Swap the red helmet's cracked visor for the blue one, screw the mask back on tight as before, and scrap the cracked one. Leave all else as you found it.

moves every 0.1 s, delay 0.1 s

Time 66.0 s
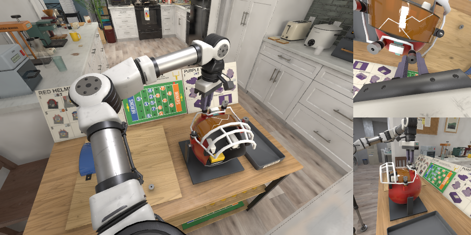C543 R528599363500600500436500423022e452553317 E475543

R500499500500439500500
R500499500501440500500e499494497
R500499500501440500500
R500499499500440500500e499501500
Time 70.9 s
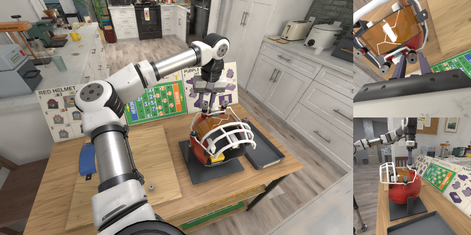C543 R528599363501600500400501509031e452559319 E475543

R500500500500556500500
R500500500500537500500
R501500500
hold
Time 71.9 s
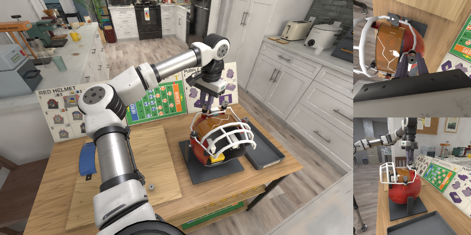C543 R528599363500600500426500567022e452561319 E475543

R501500500500439500500
R500500500500439500500
R500499500500439500500e500483494
R500499500500440500500
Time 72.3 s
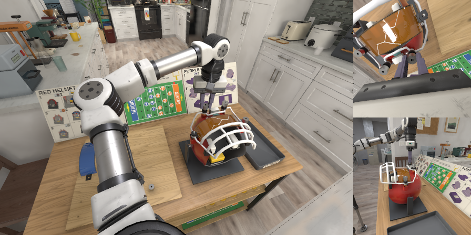C543 R528599363500600500401500487022e452556318 E475543

R500499500501440500500
R500499500500440500500
R500499500500439500500
R500499500501439500500e500497499
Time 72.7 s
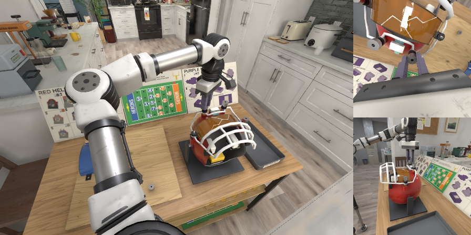C543 R528599363500600500445500417022e452549315 E475543

R500499500500440500500
R499499500500440500500e499503501
R499499499500440500500e499500500
R499499499500440500500e499501500
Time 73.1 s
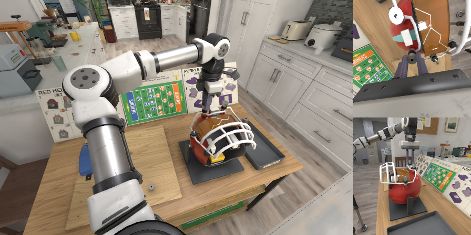C543 R528599363500600500528500404022e453548315 E475543

R500499499500439500500e499502500
R500499499500439500500
R500499499500440500500e500501500
R500499499500440500500e500500500
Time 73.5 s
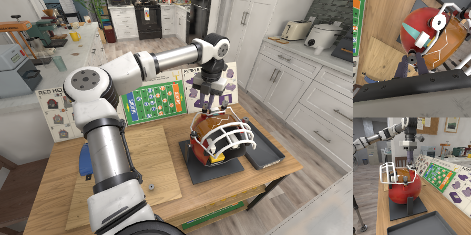C543 R528599363500600500591500459022e453548315 E475543

R500499499500440500500e500499500
R500499499500440500500e500500500
R500499499500440500500e500499499
R500499499500439500500e499504501
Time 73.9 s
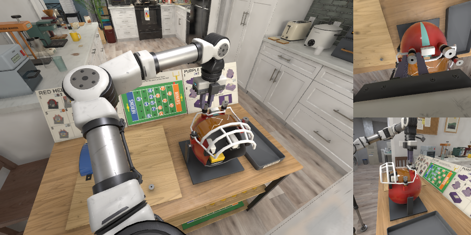C543 R528598363500600500590500543022e453548315 E475543

R501498499500439500500
R501499500500440500500
R501498499500444500500e502487495
R501498499500464499500
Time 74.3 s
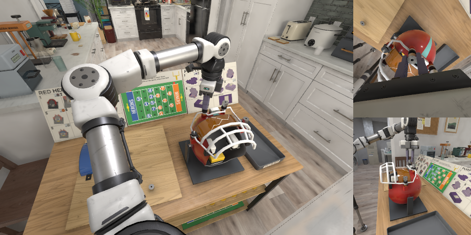C543 R528598363500600500526500597022e453546314 E475543

R500499500500486499500
hold
R500500500500500500500
hold
R501498500
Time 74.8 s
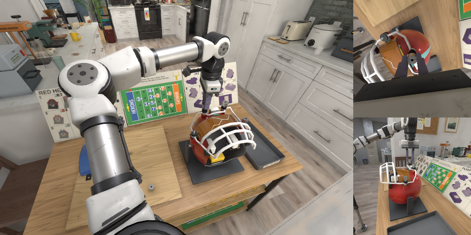C543 R528598363500600500494500600022e453544313 E475543

R501490500
R498481498500502500500
R485480491500511500500
R469485483500521500500
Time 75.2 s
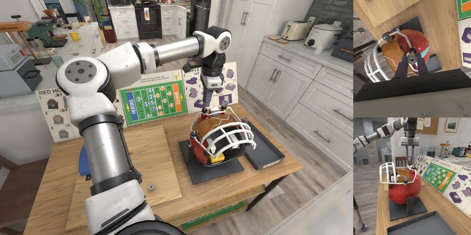C543 R527593362500600500496500600022e453542313 E475543

R454496476499531500500
R448506471499536500500
R446513469499538500500e449524469
R447518468499539501500e451529467
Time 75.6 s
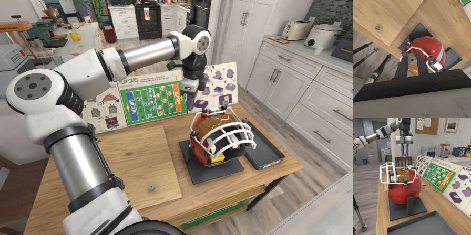C543 R509592352500600501540499592022e438544303 E475543

R450524467499538501500e455532466
R454529467499537500500
R458535467500535500500
R462539467500533500500
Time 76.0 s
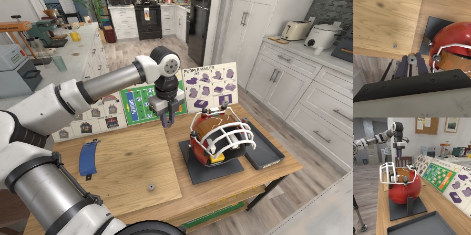C543 R489603339500600500582500558022e419557289 E475543

R466543467499531501500
R468545468499531501500
R469546468499530500500
R469546468500530500500
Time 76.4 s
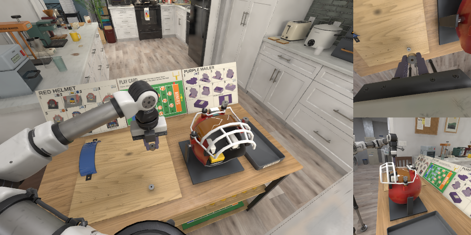C543 R475620325500600500599500516022e406572272 E475543

R470547468500529500500e489536448
R472549470500527501500
R476553475499523501500
R481556480499518500500
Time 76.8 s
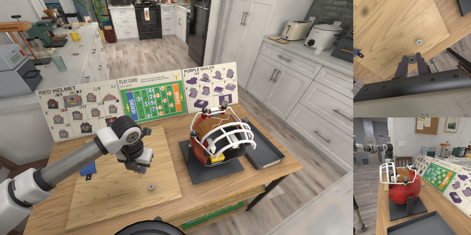C543 R463640313500600500597500476022e401587250 E475543

R488557488500511500500
R494555495500505500500e504526487
R499545498
R500532499
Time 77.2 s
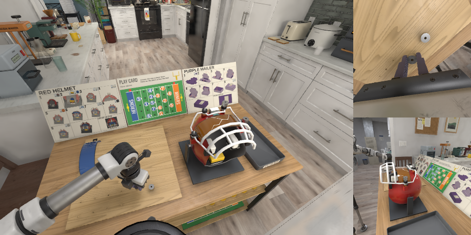C543 R459664308501600499593499463022e402597239 E475543

R500521500501500501500
R500514500
R500507500
hold
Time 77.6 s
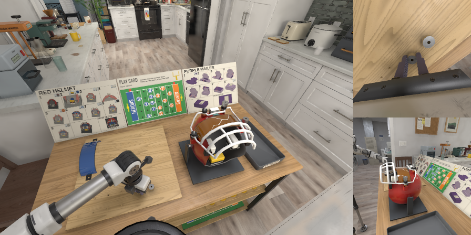C543 R459672308500600500593500463022e403602239 E475543

hold
R500501500500500500514
hold
hold
hold
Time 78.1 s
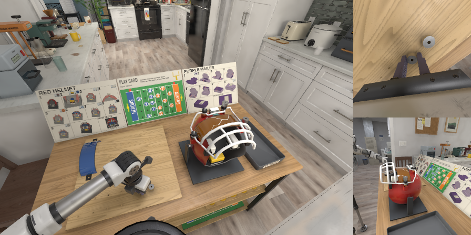C543 R459672308500600500593500463033e403602238 E475543

hold
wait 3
R499489501500504500500
R499476502500510500500
R500459502500517500500e495476503
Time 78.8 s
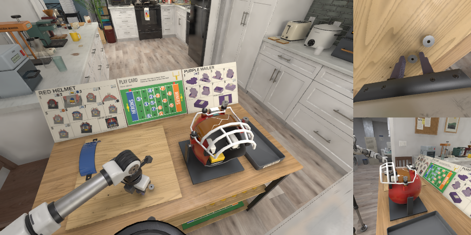C543 R459669309500600500591500459036e403601238 E475543

R503448503499523500500e494470507
R510441508499533500500e495465518
R518440514499541499500e497466528
R525442520499548499500e501469540
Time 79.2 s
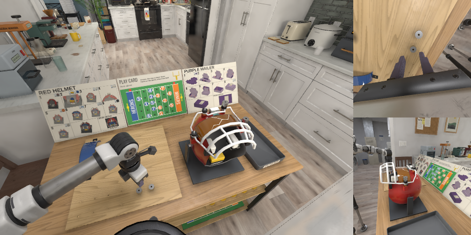C543 R461648311500600500569500428036e401589242 E475543

R530446525500553500500e507473550
R533449527500556500500e511476554
R534449528499556500500e515477555
R535449528499556499500e519465550
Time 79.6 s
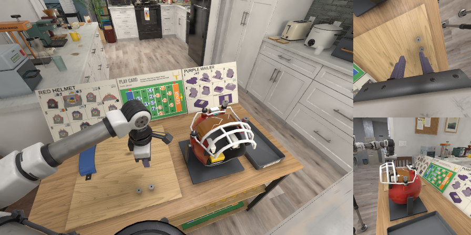C543 R475623322500600500491500400036e405575267 E475543

R536451529500556499500e523464547
R537453530500556500500e527459543
R540456530500554500500e532468545
R545462531500551500500e536479548
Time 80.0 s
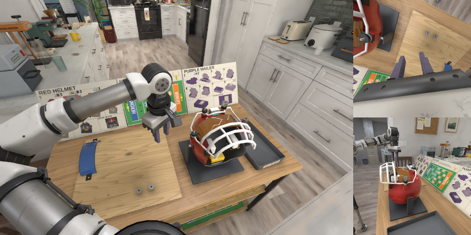C543 R488606332499600500429500430036e412563281 E475543

R549469532500547499500e540478545
R552477533500543500500e545479543
R554483533500538500500
R556490532500534500500
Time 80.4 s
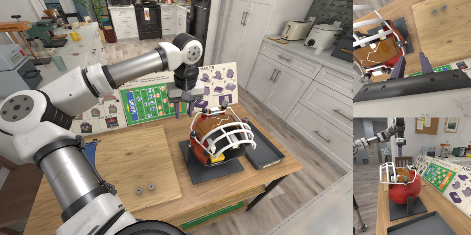C543 R508593346500600500401500488036e429553300 E475543

R557495532501531500500
R557497532501529499500
R557498532501528500500
R555499531500527500500
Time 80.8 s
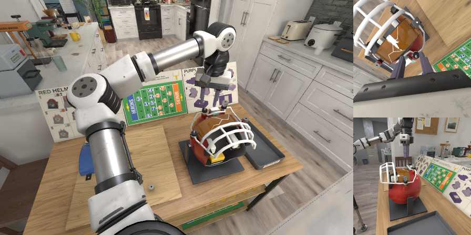C543 R531590359500600499405500532036e451553316 E475543

R551502529501525500500
R535511520501517500500
R517521510501509500500
R504525504
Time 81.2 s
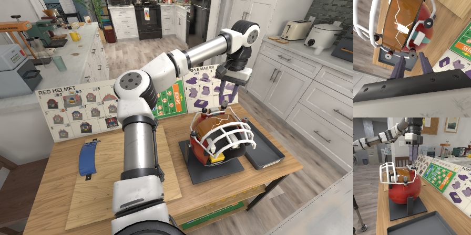C543 R549592368499600499419500559036e473555325 E475543

R501521502
R500512501
hold
hold
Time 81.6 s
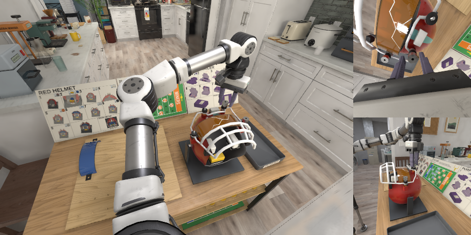C543 R550599369500600500420500560036e474559326 E475543

hold
R499501500500512500497
R499501501500522500464
R499501501500518500500
hold
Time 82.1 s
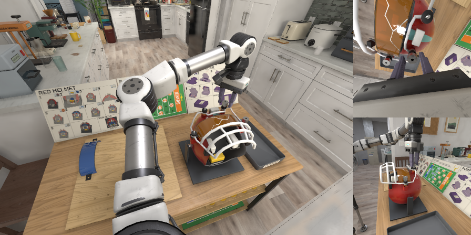C543 R550600369500600500430500572036e473559326 E475543

hold
R499500500500496500500
R499500500500476500500
R500500500500453500500
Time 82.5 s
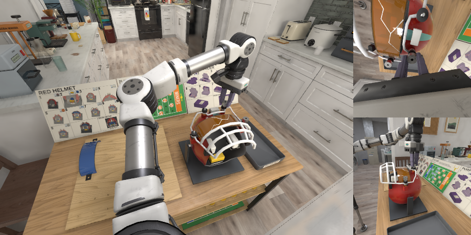C543 R550600369500600500434500575022e473560326 E475543

R500500500500441500500
R500500500500440500500
R500500500500440500500
R500500500500440500500
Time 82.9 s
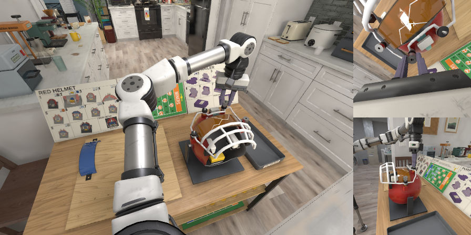C543 R550600369500600500400500500022e473556325 E475543

R500500500500440500500
R500500500501439500500
R500500500501439500500
R500499500501440500500
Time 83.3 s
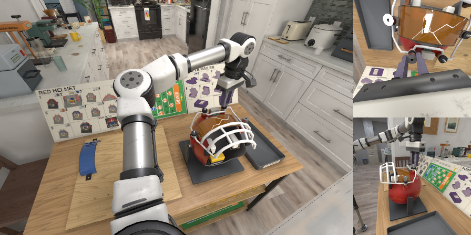C543 R550600369500600500428500431022e473553324 E475543

R500499500500440500500
R500499500501440500500
R500499500501440500500
R500499500501439500500e500497499
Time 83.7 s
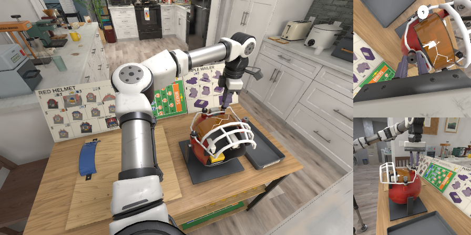C543 R550600369500600500505500400022e473549323 E475543

R500499500501439500500
R500499501501440500500e500500500
R500499501501440500500e500501501
R500499501500439500500
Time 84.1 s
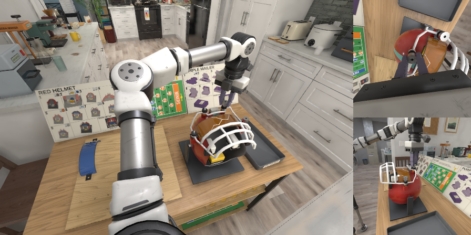C543 R550600369500600500585500448022e473548322 E475543

R500499501500439500500e500499500
R500499501501440500500e500501500
R500499501501440500500
R500499501500439500500e500502501
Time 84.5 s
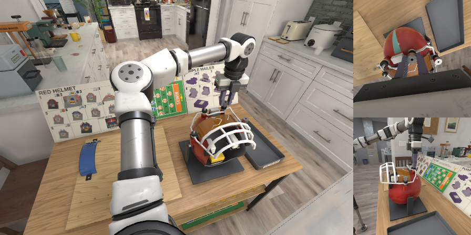C543 R550600369500600500598500521022e473548322 E475543

R500499501500439500500
R500499501500440500510
R500499501500440500509e500500500
R500499501500443500500
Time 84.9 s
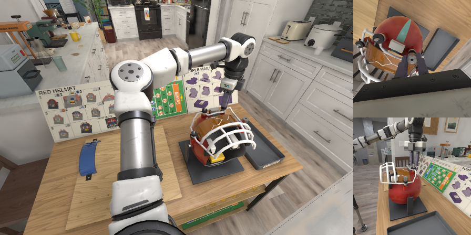C543 R550600369500600500547500588022e473547322 E475543

R499500500500463500500e500501500
hold
R500500499
hold
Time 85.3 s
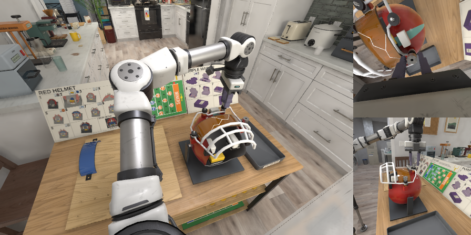C543 R550599369500600500495500600031e473547322 E475543

hold
hold
R500500500500524500500
R500500500500548501500
R500501500500559501500
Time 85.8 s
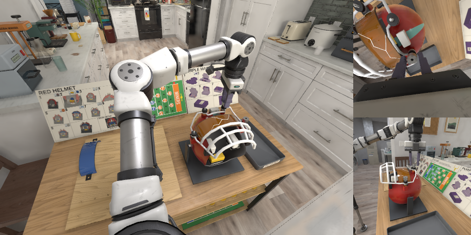C543 R550599369500600500507500600031e473548322 E475543

R500500500500560500500
R500500500500560500500
R500500500500560500500
R500500500500560500500
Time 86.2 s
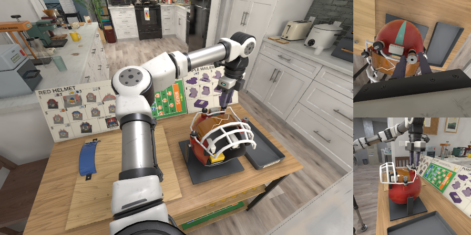C543 R550599369500600500580500560031e473552324 E475543

R500500500500561500500
R500500500500561500500
R500501500500560500500
R500501500500560500500e501511504
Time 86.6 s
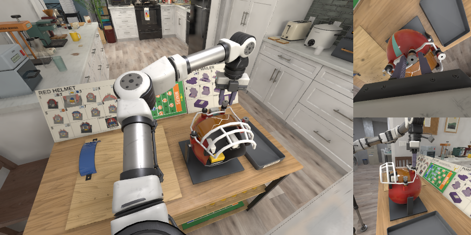C543 R550599369500600500598500478031e473556325 E475543

R500500500500560500500
R500500500500560500500
R500500500500560500500e500497499
R500500500500561500500
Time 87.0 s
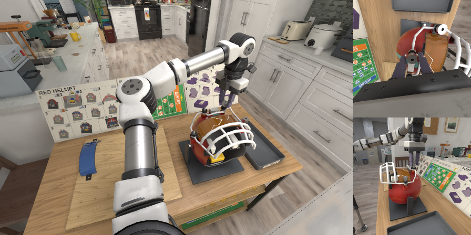C543 R550600369500600500547500412031e473560326 E475543

R500499500500561500500
R500500500500560501500
R500500500500560501500
R500500500500560500500e500495499
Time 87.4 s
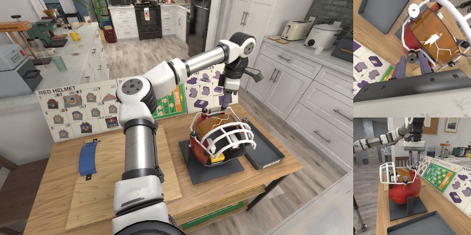C543 R550599369500600500463500407031e473560326 E475543

R500500500499560500500
R500500500500560500500
R500501500500561500500
R500500500500561500500e499497499
